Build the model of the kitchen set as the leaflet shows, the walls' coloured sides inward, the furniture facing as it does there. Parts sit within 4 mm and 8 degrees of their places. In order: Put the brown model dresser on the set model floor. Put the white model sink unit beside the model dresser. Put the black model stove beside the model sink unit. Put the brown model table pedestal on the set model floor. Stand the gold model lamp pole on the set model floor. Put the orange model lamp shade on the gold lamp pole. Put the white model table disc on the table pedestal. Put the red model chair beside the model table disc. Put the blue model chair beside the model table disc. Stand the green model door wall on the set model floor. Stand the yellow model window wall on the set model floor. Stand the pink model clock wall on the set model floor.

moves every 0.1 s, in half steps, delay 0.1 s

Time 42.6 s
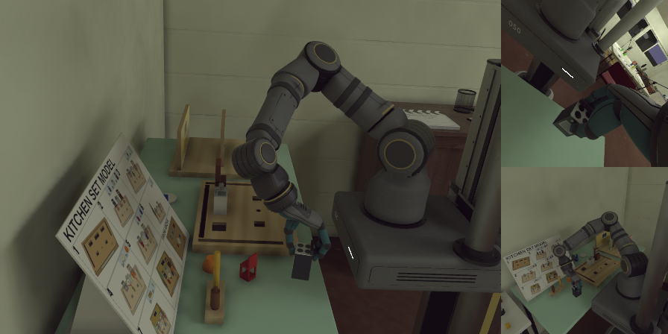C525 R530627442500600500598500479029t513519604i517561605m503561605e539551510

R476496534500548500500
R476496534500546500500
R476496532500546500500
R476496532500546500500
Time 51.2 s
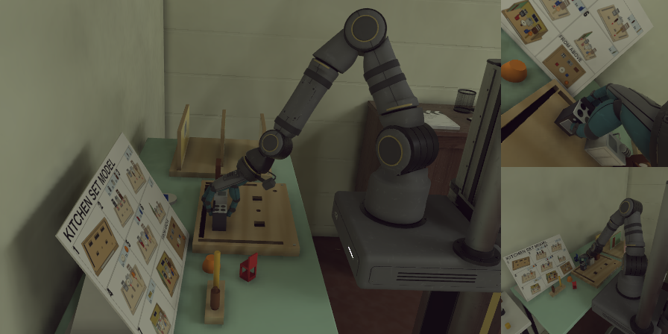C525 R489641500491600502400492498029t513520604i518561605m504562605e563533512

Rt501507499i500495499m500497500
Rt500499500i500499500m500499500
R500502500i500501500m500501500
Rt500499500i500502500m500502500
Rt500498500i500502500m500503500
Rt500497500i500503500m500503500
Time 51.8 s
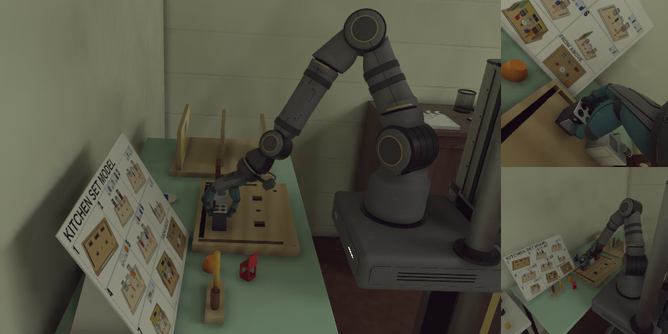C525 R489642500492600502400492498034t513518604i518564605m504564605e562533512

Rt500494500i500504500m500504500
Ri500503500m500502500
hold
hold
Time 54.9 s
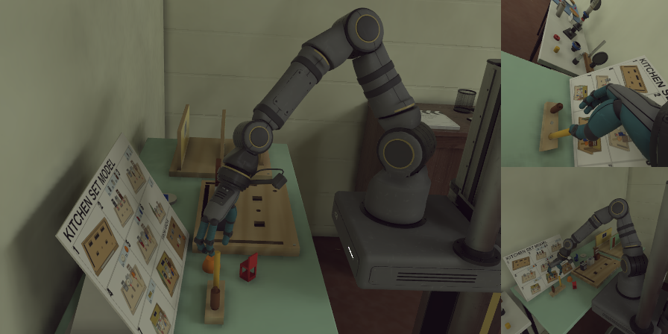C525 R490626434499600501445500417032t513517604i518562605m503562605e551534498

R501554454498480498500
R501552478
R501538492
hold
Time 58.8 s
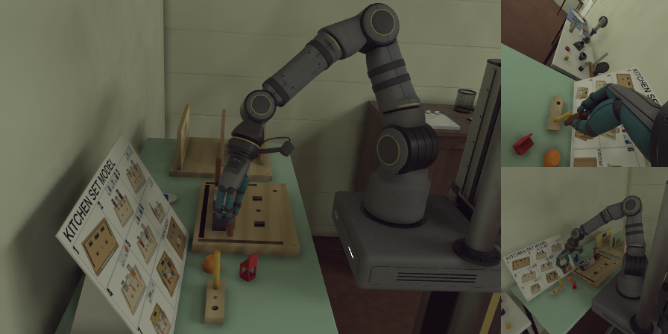C525 R497615456499600499452499412012t513527604i517551605m503551604e568531512

R530522628500498502500
R530524628
R530524626
R530524626
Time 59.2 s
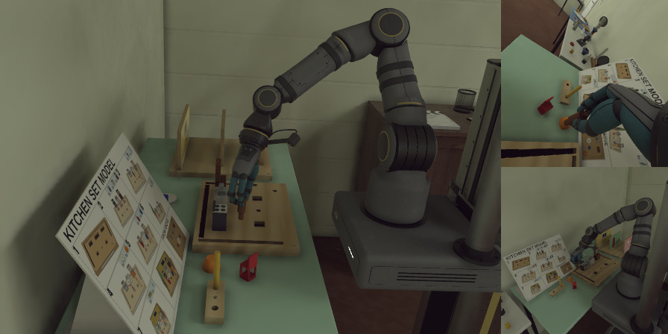C525 R503619478498600499453498412012t513527604i517551605m503551604e579535523

R528524626
R528524626500502500500
R528524626
R528524624500500500500
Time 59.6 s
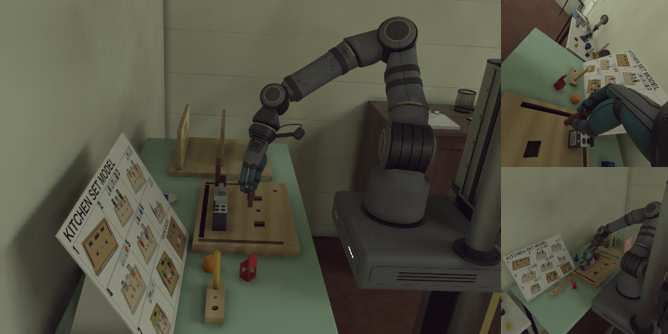C525 R508623501498600498452497412012t513527604i517551605m503551604e588540531

R528526620
R525530610500500500500
R519536579
R509542545
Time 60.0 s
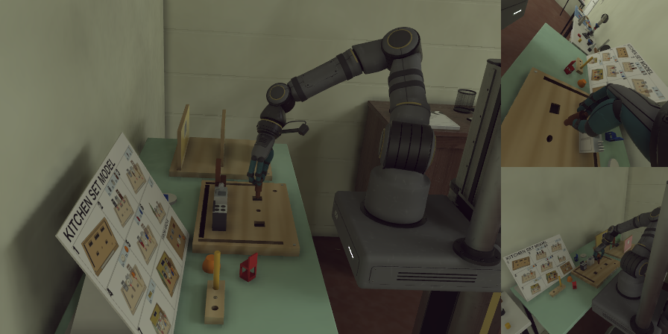C525 R513628520497600498452497412012t513527604i517551605m503551604e592546536

R503532516
hold
hold
hold
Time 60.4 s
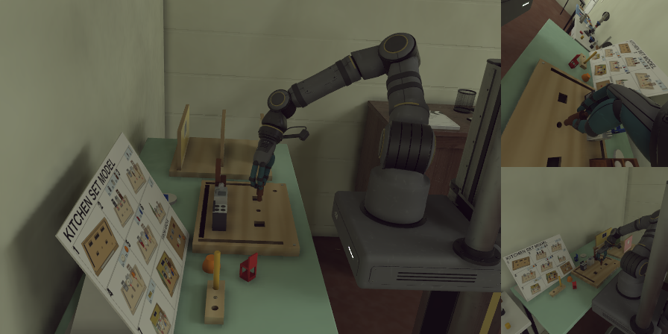C525 R514632522497600498452497412012t513527604i517551605m503551604e592548538

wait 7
R496500500
hold
hold
hold
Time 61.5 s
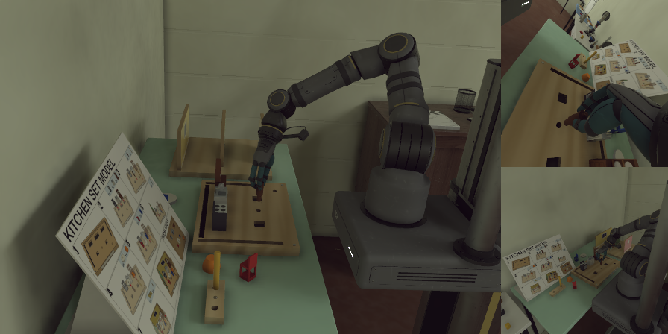C525 R513632522497600498452497412012t513527604i517551605m503551604e591548538

R498512498
R498526498500500498500
R498534498
R500532500
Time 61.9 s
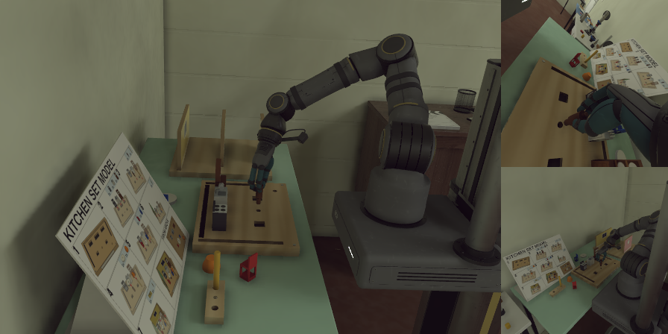C525 R513636522498600498452497412012t513527604i517551605m503551604e590550539

R500524500
R500518500
R498512500
R498510500
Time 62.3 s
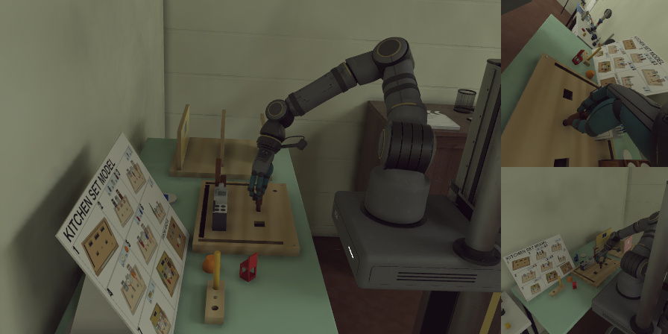C525 R513640522498600498452497412012t513527604i517551605m503551604e589552540

R498506500
hold
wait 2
R500506500
R500512500
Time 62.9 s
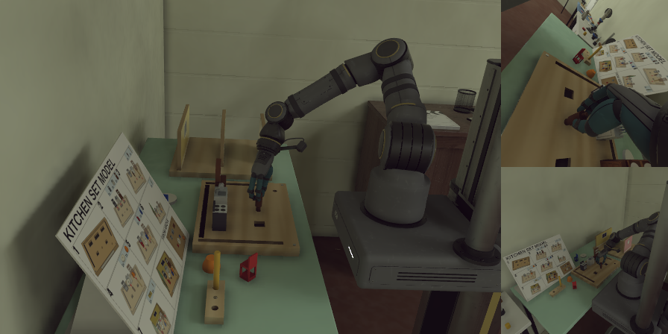C525 R513641522498600498452498412012t513527604i517551605m503551604e589552540

R498516500
R498514500
R498510500
hold
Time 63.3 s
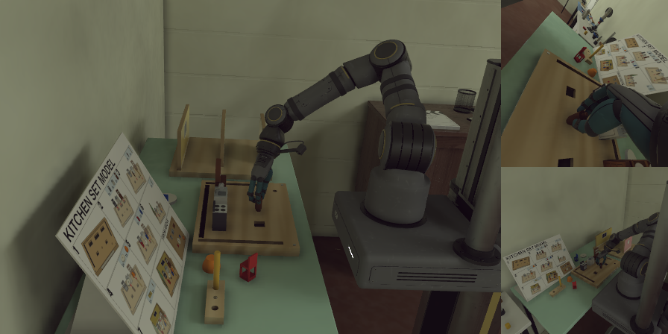C525 R513643522498600498452497412012t513527604i517551605m503551604e588554541

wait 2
Rt500504499i500497499m500499499
Rt500501500i500499500m500499500
Rt500499500i500501500m500501500
Rt500498500i500502500m500502500
Rt500498500i500503500m500503500
Rt500497500i500503500m500503500
Rt500495500i500505500m500506500
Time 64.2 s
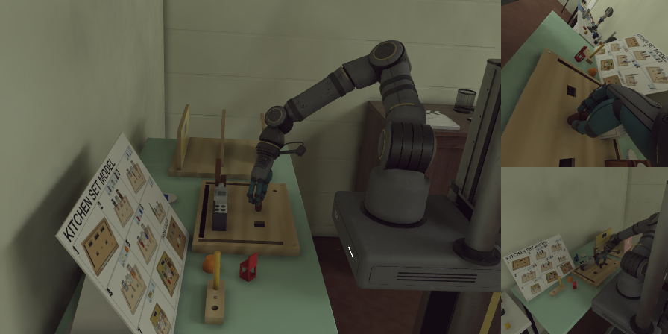C525 R513644522498600498452498412016t512524604i518554605m503553604e588554541

Rm500506500
Ri500503500
Ri500502500
hold
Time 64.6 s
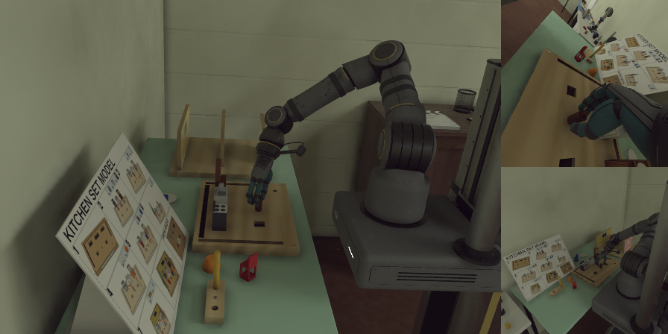C525 R513644522498600498452498412027t512520604i518559605m503559605e588554541

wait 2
R499474492
R495450480i500499500m500499500
R485438449t501504500i500498500m500500501
R476446414t501500500i500499500m500499500
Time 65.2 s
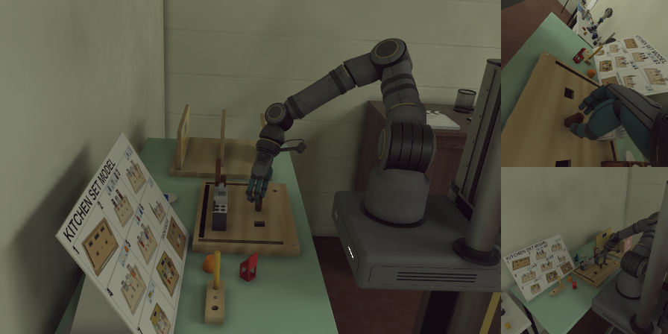C525 R513640521498600498452498412027t512520604i518559605m503559605e589551540

R465460387498500500500t501503500i500499500
R464470377t500499500i500501500m500499500
R462476373496500500500
R462476373
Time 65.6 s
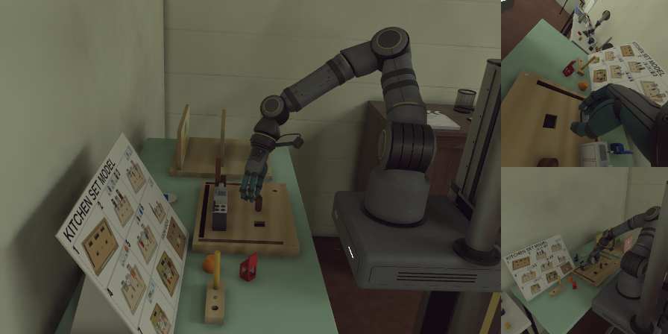C525 R508632504498600498452498412024t513522604i518558605m503559605e584544535

R462478371
R464478373498500500500
R464478373496500500500
R462478373
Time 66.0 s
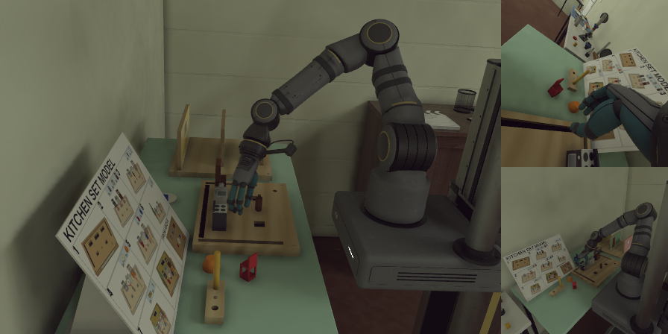C525 R500627478499600497452497412025t513521604i518559605m503558605e571539527

R462478373
R464478373498500500500
R466484378
R467492390496500500500
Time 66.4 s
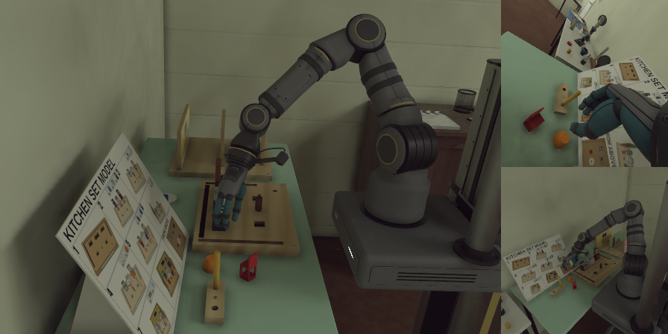C525 R494623456500600496452496412026t513521604i518559605m503558605e559537516

R477514422
R487530457
R495530486
hold
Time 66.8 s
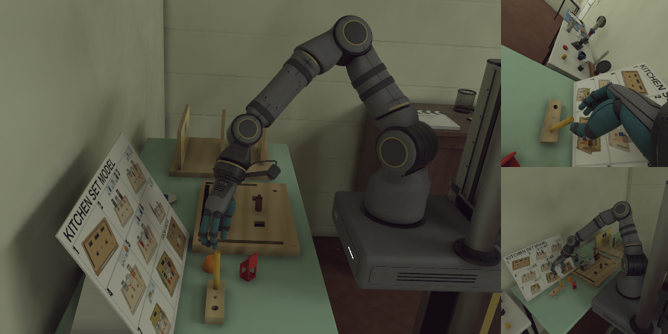C525 R490626443500600494452495412026t513521604i518559605m503558605e551539510

hold
hold
hold
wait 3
R500516502
